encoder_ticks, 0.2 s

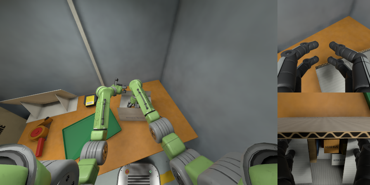R joints -24 17 48 38 52 -134 -16, 540 18 132, -6 1 -100, 0 100 1, 126, tips 18 -74 146, 18 74 147, -18 75 146, -18 -75 146. L joints 2 -14 63 63 41 -72 86, 678 138 241, 77 -29 -58, -35 -94 0, 21, tips 18 18 147, 18 -19 147, -18 -18 147, -18 17 146. Torso joints 744. Base. Head 0 48. Camera 110 0 810, 67 0 -74, 0 -100 0
1772,2237,2599,2477,2636,520,1870,126,18,-74,146,18,74,147,-18,75,146,-18,-75,146,2069,1887,2768,2766,2512,1229,3027,21,18,18,147,18,-19,147,-18,-18,147,-18,17,146,744,0,0,2048,2047,2594

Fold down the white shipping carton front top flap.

1775,2245,2590,2472,2638,525,1866,126,18,-74,146,18,74,147,-18,72,147,-18,-72,147,2065,1848,2775,2774,2501,1201,3042,21,18,19,147,18,-19,146,-18,-18,146,-18,18,147,743,0,0,2048,2046,2593
